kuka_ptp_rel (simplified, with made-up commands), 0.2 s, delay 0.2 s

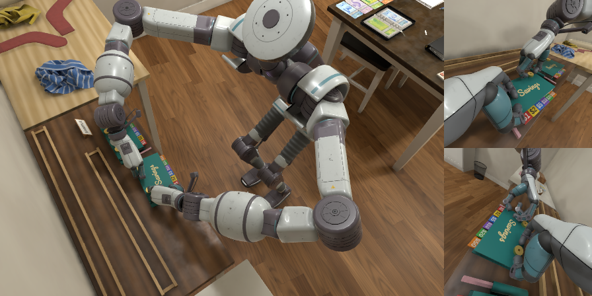R joints 136 48 -108 105 114 -47 -34, 716 -101 29, -1 -2 -100, 19 98 -2, 18, tips 24 31 133, 25 85 135, 9 55 93. L joints 142 50 -124 113 127 -18 11, 666 30 23, -35 -53 -77, -83 55 0, 6, tips 26 -40 132, 26 -78 135, 9 -54 91. Torso joints 282. Camera 874 633 1218, -34 -43 -83, -80 60 1

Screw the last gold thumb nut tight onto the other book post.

R: PTP_REL {A1 -1.93, A2 -5.05, A3 2.24, A4 -6.60, A5 4.40, A6 -14.31, A7 -20.56}
R: GRIP(18.5)
L: PTP_REL {A1 -0.08, A2 0.03, A3 -0.03, A4 0.04, A5 -0.04, A6 0.08, A7 -0.04}
L: GRIP(7.5)
SET_torso({t1 1.0})
